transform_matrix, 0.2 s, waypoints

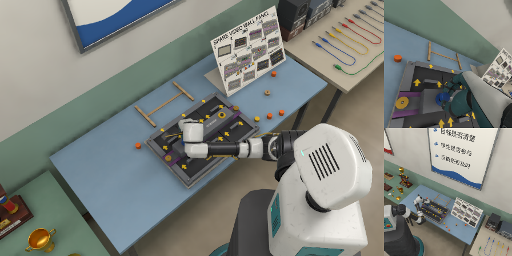R 353 -466 114, 0 0 -100, 27 -96 0, 16, tips 16 31 124, 24 62 126, 6 62 125, -10 43 56, -22 42 51. Base. Camera 258 340 1367, 5 -57 -82, -100 -7 -1
matrix: 0.964 0.266 -0.002 0.353 0.266 -0.964 0.003 -0.466 -0.001 -0.003 -1.000 0.114; gripper: 0.016; thumb: 0.016 0.031 0.124; index: 0.024 0.062 0.126; middle: 0.006 0.062 0.125; ring: -0.010 0.043 0.056; little: -0.022 0.042 0.051
base: 0.000 0.000 0.000

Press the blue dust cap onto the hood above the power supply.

matrix: 0.964 0.266 -0.001 0.353 0.266 -0.964 0.002 -0.466 0.000 -0.003 -1.000 0.115; gripper: 0.002; thumb: 0.017 0.053 0.116; index: 0.022 0.049 0.121; middle: 0.006 0.054 0.121
